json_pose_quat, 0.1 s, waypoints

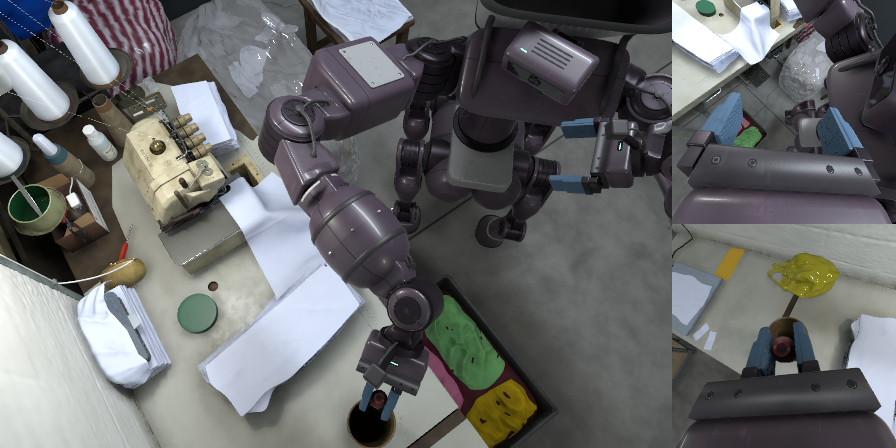R 913 -229 333, 80 -17 -57, -22 -98 -1, 25. L 470 20 408, -15 -82 -55, -99 14 6, 94. Camera 957 -271 1156, -37 -8 -93, -18 98 -2
{"right": {"position": [0.913, -0.229, 0.333], "rotation": [0.046, 0.880, -0.099, 0.462], "gripper": 0.025}, "left": {"position": [0.470, 0.020, 0.408], "rotation": [0.376, 0.586, -0.657, 0.290], "gripper": 0.094}}

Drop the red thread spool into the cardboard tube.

{"right": {"position": [0.943, -0.233, 0.294], "rotation": [0.050, 0.879, -0.105, 0.462], "gripper": 0.019}, "left": {"rotation": [0.376, 0.588, -0.655, 0.289]}}
